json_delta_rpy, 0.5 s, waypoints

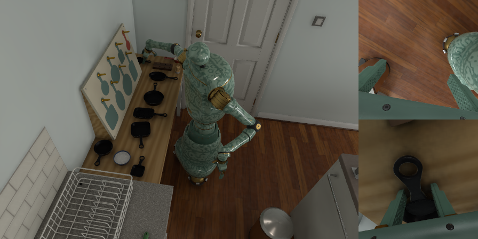R 214 -822 795, 26 -19 -95, 59 81 0, 44. L 158 457 695, 2 -1 -100, -24 -97 0, 110. Base. Camera 866 1153 2218, -32 -60 -73, -90 44 4

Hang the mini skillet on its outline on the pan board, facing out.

{"right": {"position": {"x": 0.9, "y": -1.5, "z": -0.3}, "grip": 0.00}, "left": {"position": {"x": 0.5, "y": -0.9, "z": 0.7}, "rotation": {"roll": 0.1, "pitch": 0.1, "yaw": 0.0}}, "base": {"forward": 0.1, "left": 0.0, "turn_left": 0.0}}
